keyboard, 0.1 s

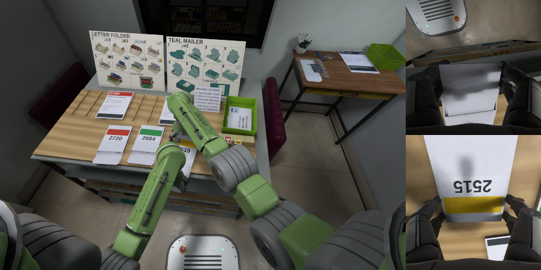R -77 695 448, 0 100 0, -97 0 25, 115, tips 18 -66 147, 18 65 147, -18 65 147, -18 -66 147. L -133 715 248, -15 99 1, -96 -14 25, 91, tips 18 55 147, 18 -52 147, -18 -52 147, -18 54 147. Base. Head 0 55. Camera 726, 0 82 57, 100 0 0

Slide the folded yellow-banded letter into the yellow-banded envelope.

R> x15 L> z6 thumb 0 1 0 index 0 -1 0 middle 0 -1 0 ring 0 1 0
